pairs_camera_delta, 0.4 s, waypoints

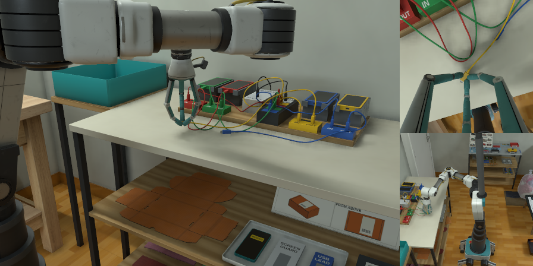R -53 -35 1093, 0 90 44, 9 44 -89, 7, tips 0 -15 199, 5 5 198, -6 5 198. Base. Camera 403, 0 -93 -36

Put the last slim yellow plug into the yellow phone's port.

position x=+1 y=-13 z=-4 rotation rx=-0.1 ry=+0.0 rz=+0.0 grip=-7 thumb thumb_x=+0 thumb_y=+19 thumb_z=-6 index index_x=-6 index_y=-14 index_z=-5 middle middle_x=+7 middle_y=-12 middle_z=-5 | base forward=+0 left=+0 turn_left=+0.0
